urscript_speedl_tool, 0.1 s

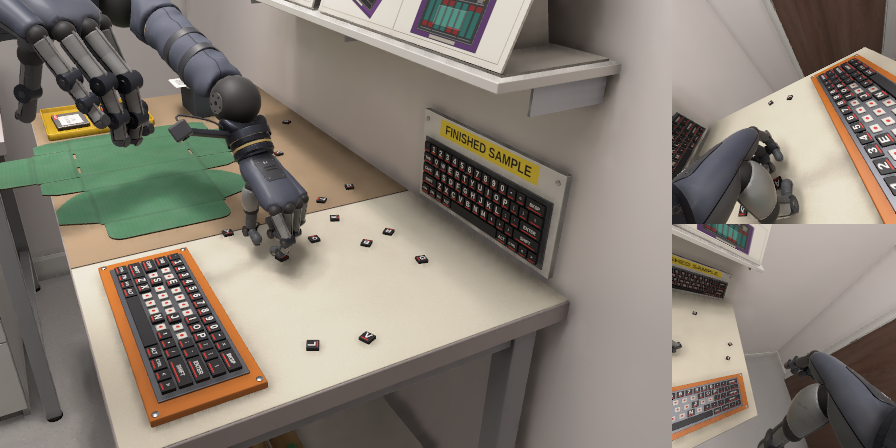R -219 173 515, 0 100 0, 95 0 -32, 96, tips 15 -12 123, 21 106 124, 4 106 125, -13 107 122, -28 104 102. L -101 462 775, -8 99 -8, -68 0 74, 15, tips 17 -26 107, 18 -68 107, 7 -43 74, -10 -40 66, -21 -39 59. Base. Camera 485, 0 47 88, 100 0 0

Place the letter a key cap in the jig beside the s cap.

speedl(in_tool([0.000, 0.000, 0.000, 0.00, 0.00, 0.00]), a=5) # right
rq_move(0) # right
set_thumb([0.000, 0.000, 0.000]) # right
set_index([0.000, 0.000, 0.000]) # right
set_middle([0.000, 0.000, 0.000]) # right
set_ring([0.000, 0.000, 0.000]) # right
set_little([0.000, 0.000, 0.000]) # right
speedl(in_tool([-0.088, -0.002, 0.037, -0.05, 0.08, -0.19]), a=5) # left
rq_move(216) # left
set_thumb([0.000, 0.000, 0.000]) # left
set_index([0.000, 0.000, 0.000]) # left
set_middle([0.000, 0.000, 0.000]) # left
set_ring([0.000, 0.000, 0.000]) # left
set_little([0.000, 0.000, 0.000]) # left
set_base([0.000, 0.000, 0.00])
